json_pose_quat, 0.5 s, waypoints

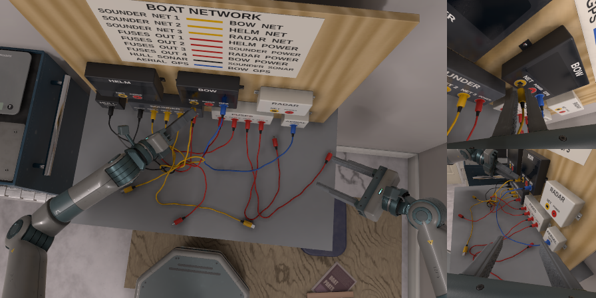R 574 -386 262, 37 72 -58, 89 -45 0, 75. L 713 24 217, 76 -56 -33, 1 -50 86, 16. Base. Camera 394 -110 1271, 21 2 -98, 11 -99 0
{"right": {"position": [0.574, -0.386, 0.262], "rotation": [0.239, -0.759, -0.464, -0.390], "gripper": 0.075}, "left": {"position": [0.713, 0.024, 0.217], "rotation": [0.451, 0.789, 0.211, 0.361], "gripper": 0.016}, "base": [0.000, 0.000, 0.000]}

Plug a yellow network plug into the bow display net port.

{"right": {"position": [0.574, -0.385, 0.262]}, "left": {"position": [0.725, 0.025, 0.217], "rotation": [0.451, 0.789, 0.211, 0.359], "gripper": 0.000}, "base": [-0.001, 0.000, 0.000]}
